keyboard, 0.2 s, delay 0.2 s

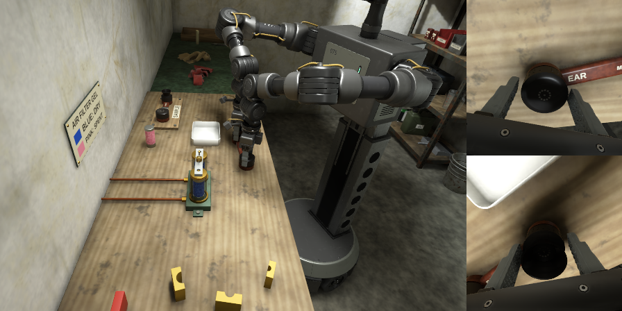R 68 662 1069, 0 100 0, 29 0 96, 64. L 99 662 901, 0 100 0, 29 0 96, 70. Base. Camera 707, 4 59 81, 100 -7 0

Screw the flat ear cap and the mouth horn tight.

R> q25 L> q26
